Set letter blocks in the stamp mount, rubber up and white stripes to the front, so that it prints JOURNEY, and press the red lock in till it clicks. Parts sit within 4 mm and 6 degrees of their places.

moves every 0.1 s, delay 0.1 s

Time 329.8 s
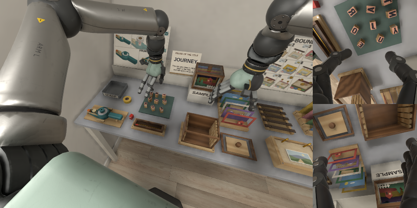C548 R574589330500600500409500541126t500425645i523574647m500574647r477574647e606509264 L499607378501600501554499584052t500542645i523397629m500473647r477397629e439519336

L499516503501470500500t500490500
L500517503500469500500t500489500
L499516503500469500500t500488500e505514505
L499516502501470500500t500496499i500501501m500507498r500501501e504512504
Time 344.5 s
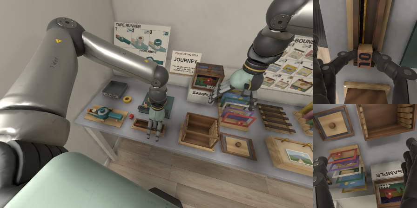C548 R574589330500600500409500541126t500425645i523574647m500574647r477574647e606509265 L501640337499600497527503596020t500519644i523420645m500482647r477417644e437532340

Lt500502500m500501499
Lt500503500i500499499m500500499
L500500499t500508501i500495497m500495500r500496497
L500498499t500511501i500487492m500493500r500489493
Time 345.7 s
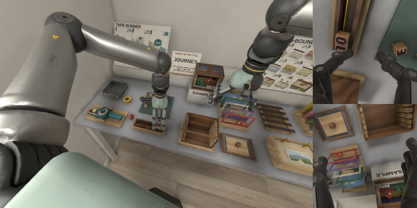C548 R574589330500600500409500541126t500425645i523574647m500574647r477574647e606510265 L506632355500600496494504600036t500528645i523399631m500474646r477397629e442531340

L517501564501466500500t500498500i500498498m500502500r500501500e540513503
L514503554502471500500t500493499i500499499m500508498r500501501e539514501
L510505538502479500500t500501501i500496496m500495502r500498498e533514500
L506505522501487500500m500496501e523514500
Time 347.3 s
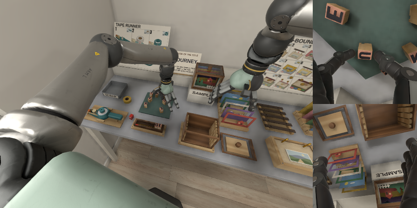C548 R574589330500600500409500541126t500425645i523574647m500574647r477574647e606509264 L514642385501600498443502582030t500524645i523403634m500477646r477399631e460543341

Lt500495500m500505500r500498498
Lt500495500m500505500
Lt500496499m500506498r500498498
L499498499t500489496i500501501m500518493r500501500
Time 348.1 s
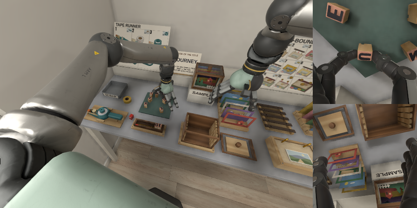C548 R574589330500600500409500541126t500425645i523574647m500574647r477574647e606509264 L514639385501600498443502582018t500518644i523404635m500483646r477407637e458539341

L494476483500508500500i500506504m500530485r500503502
L489482471500515500500
L484491457499522500500r500503502e470484498
L480496445499528500500i500504502r500503502e466484496
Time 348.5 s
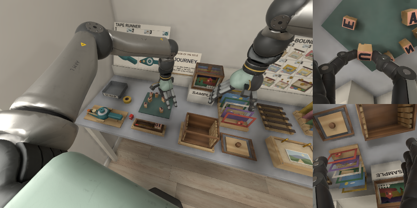C548 R574589330500600500409500541126t500425645i523574647m500574647r477574647e605509264 L510630376501600499458502591018t500518644i523411640m500483646r477410639e447532340

L478499439499531500500i500505503
L478499438499532500500
L481499444499529500500i500505502
L483499452499525500500
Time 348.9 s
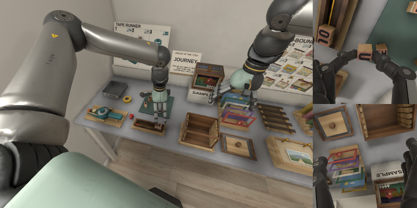C548 R574589330500600500409500541126t500425645i523574647m500574647r477574647e606509264 L501629351500600498502502600018t500518644i523415642m500483646r477413641e434527338

L488500465499518500500
L493500479499511500500i500504502e497496498
L497499490e501496499
hold
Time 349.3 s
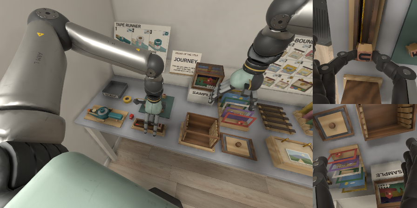C548 R574589330500600500409500541126t500425645i523574647m500574647r477574647e606509264 L497630338500600498526502597018t500518644i523420644m500483646r477413641e430526337

hold
hold
L498506499500500501500
L497513500500501501500
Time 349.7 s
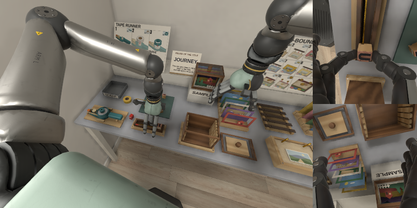C548 R574589330500600500409500541126t500425645i523574647m500574647r477574647e606509264 L496630338499600497526503597018t500518644i523422645m500483646r477413641e430526337

L498514500
L499512500
L500510499
L501507498
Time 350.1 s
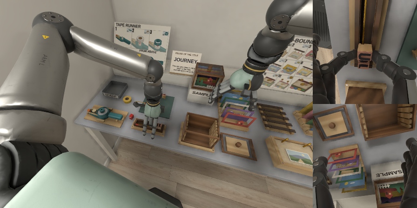C548 R574589330500600500409500541126t500425645i523574647m500574647r477574647e606509264 L496636339498600497527503596018t500518644i523422645m500483646r477413641e431530339

L501506498
L501506499
L501505499
L501504499
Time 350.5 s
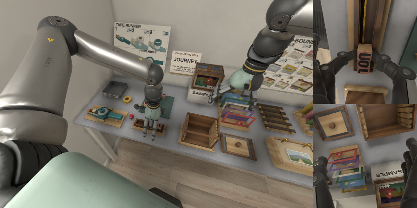C548 R574589330500600500409500541126t500425645i523574647m500574647r477574647e606509264 L496639338498600497527503596018t500518644i523422645m500483646r477413641e432532339

L501502498
hold
hold
hold
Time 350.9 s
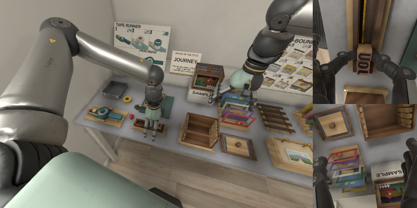C548 R574589330500600500409500541126t500425645i523574647m500574647r477574647e606510265 L496640339499600498527503596017t500518644i523422645m500482646r477413641e433532339

hold
L501501498t500485494m500524490
L501502498t500495498m500509497
Lt500501500m500500501
Lm500500499
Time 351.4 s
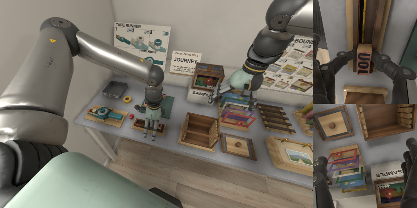C548 R574589330500600500409500541126t500425645i523574647m500574647r477574647e606510265 L497640339499600498527503596020t500518644i523422645m500481647r477413641e433532340

Lt500501500m500500499
Lt500502500
Lt500504501m500499500
Lt500510501i500492496m500495500r500495497
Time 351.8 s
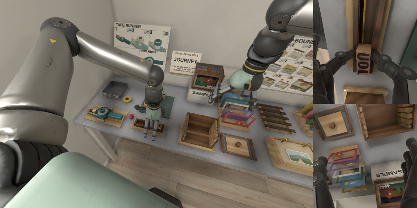C548 R574589330500600500409500541126t500425645i523574647m500574647r477574647e606510265 L497640338499600498527503596022t500518643i523422645m500479646r477413641e433532339

L500498499t500512502i500486492m500494500r500492494
L500493499t500513502i500484491m500493500r500492494
L500487500t500505501i500485490m500498500r500492494
L498482506500499500500t500501500i500488491r500491493
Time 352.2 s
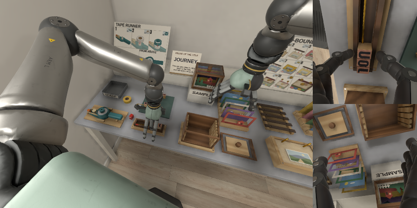C548 R574589330500600500409500541126t500425645i523574647m500574647r477574647e605509264 L497637338499600497527503596039t500529645i523405636m500473646r477405635e432531339

L495481515500497501500t500498500i500494495
L490487528500494501500
L485494542500492500500i500496496m500501500r500498498e492499498
L481499552500491500500e494501499
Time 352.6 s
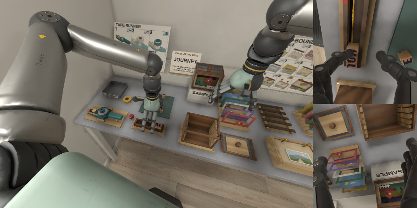C548 R574589330500600500409500541126t500425645i523574647m500574647r477574647e606509265 L493632351498600497519503598036t500528645i523400632m500474646r477398630e428528338

L480500556501490500500t500494498i500498498m500509498r500501500e498502500
L481501552501490500500t500499500i500497497m500501500r500498498
L483502546501492500500t500498500m500502500r500498498
L488505531501494500500t500491498i500498499m500511497r500498499
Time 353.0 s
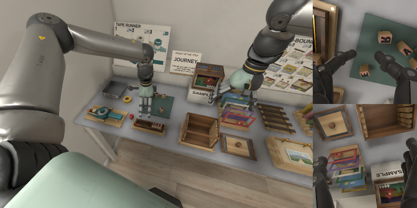C548 R574589330500600500409500541126t500425645i523574647m500574647r477574647e606509264 L485632374499600497505503600031t500526644i523401633m500477646r477401632e428530338

L494506518t500500501i500496496m500499501r500497497
L498503508501499500500r500496497
L500500501t500504501i500497497
hold
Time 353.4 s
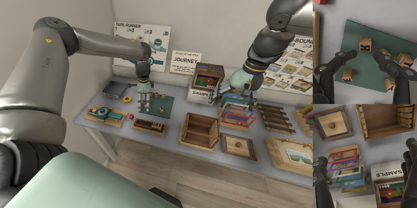C548 R574589330500600500409500541126t500425645i523574647m500574647r477574647e606509264 L483634379500600497502503600029t500524645i523398629m500477647r477397629e429531338

L500499498t500501500
L500500498
L501505499500499500500
L501511499500498500500e503515504
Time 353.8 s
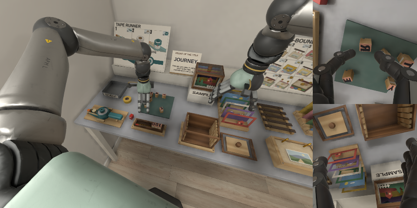C548 R574589330500600500409500541126t500425645i523574647m500574647r477574647e606509264 L483635379500600497502503600031t500525645i523398629m500477647r477399630e429532339

L500513499e502517504
L500513499500499500500
L500510499
L500506498t500498500m500502500
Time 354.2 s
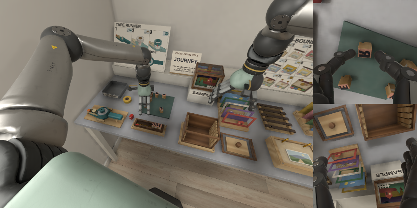C548 R574589330500600500409500541126t500425645i523574647m500574647r477574647e606509264 L483641379500600497500503600031t500525645i523398629m500477647r477399630e429537340

L500503498t500495500m500505500
L501501499
Lt500495500m500505500
Lt500495500m500505500
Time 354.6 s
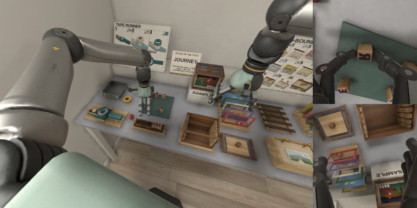C548 R574589330500600500409500541126t500425645i523574647m500574647r477574647e606509264 L483642379500600497500503600022t500521645i523398629m500481647r477399630e430538340

Lt500493498i500502502m500512496r500500499
L500498498t500486494i500505504m500523490r500503502
L500492498t500481491i500506505m500529485r500506505
L500485499t500483492i500506505m500526487r500506505
L501478497t500483493i500506505m500527487r500505503
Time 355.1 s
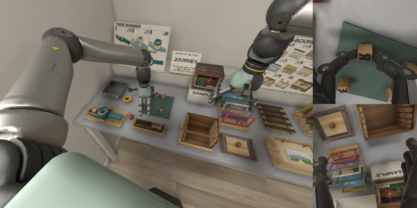C548 R574589330500600500409500541126t500425645i523574647m500574647r477574647e606509264 L483640379500600497500503600018t500518644i523402633m500483646r477405636e429537339

L502474492500501500500t500482493i500507505m500528487r500504503
L505476480500503500500t500481492i500507505m500530485
L507483466500506501500i500507504r500505503
L512491450500510500500i500507504r500502501
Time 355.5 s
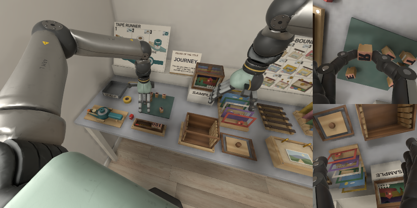C548 R574589330500600500409500541126t500425645i523574647m500574647r477574647e606509264 L485631373500600497503503600018t500518644i523410638m500483646r477410639e425532337

L515496439500512500500i500507504m500529486e495493497
L515499438500511500500i500507504r500502501
L513499445499510500500i500507504r500504502
L510499459499508500500
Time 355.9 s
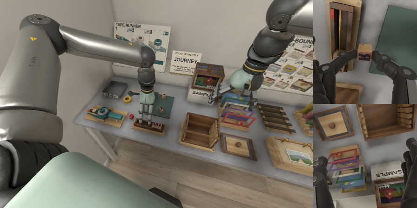C548 R574589330500600500409500541126t500425645i523574647m500574647r477574647e606509265 L490630349499600498519502598018t500518644i523418643m500483646r477413641e424530337

L506499474499505500500t500482492r500504502
L502500488r500504502
hold
L500499499r500504502
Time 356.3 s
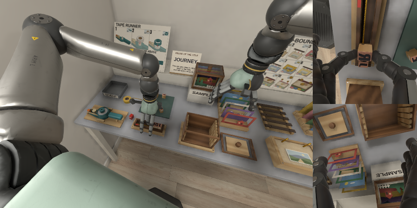C548 R574589330500600500409500541126t500425645i523574647m500574647r477574647e606509264 L492630339499600497526503597018t500518644i523421645m500483646r477418644e425530337

hold
L500500499
L499506500499501500500
L497511501498502501500
L497513500
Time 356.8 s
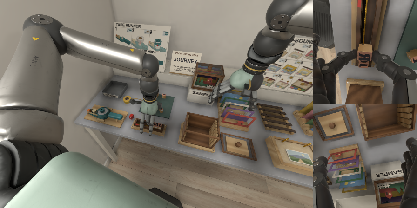C548 R574589330500600500409500541126t500425645i523574647m500574647r477574647e606509265 L492631340499600496526504596018t500518644i523422645m500483646r477421645e425531338

L499512499
L501509499
L501507498
L501507498
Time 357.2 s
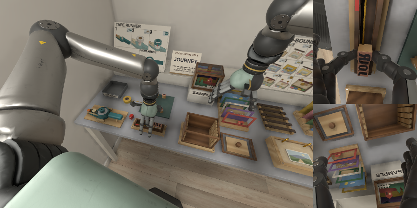C548 R574589330500600500409500541126t500425645i523574647m500574647r477574647e606509264 L492637340498600495527505596018t500518644i523422645m500483646r477421645e426534338

L501506499
L501505499
L501504498e505500501
L501502498
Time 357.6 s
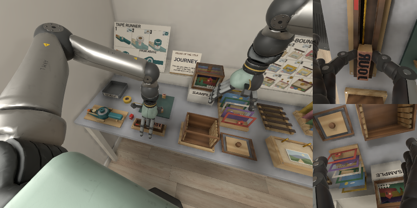C548 R574589330500600500409500541126t500425645i523574647m500574647r477574647e606509264 L492639340498600495527505596018t500518644i523422645m500483646r477421645e427535339

hold
Lt500481493m500530485r500501500
hold
L500501499t500486495m500524490
Lt500495498m500509497r500499500
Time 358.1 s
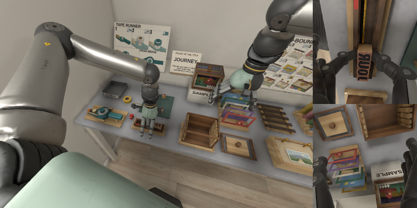C548 R574589330500600500409500541126t500425645i523574647m500574647r477574647e606509265 L492639340498600496527505596018t500518644i523422645m500483646r477422645e428534339

L500502499t500501500m500501500
Lm500500499
Lt500502500m500500499
Lm500501499
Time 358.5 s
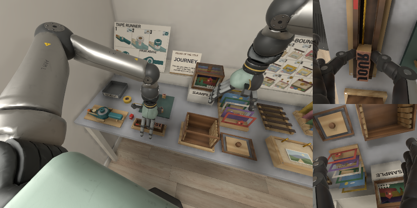C548 R574589330500600500409500541126t500425645i523574647m500574647r477574647e606509265 L492640340498600496527504596021t500518644i523422645m500479647r477421645e428534339

Lt500505501m500499500
L500500498t500510501i500492496m500495499r500492496
L500498498t500513502i500486492m500494500r500487492
L500492499t500514502i500483489m500495500r500483489
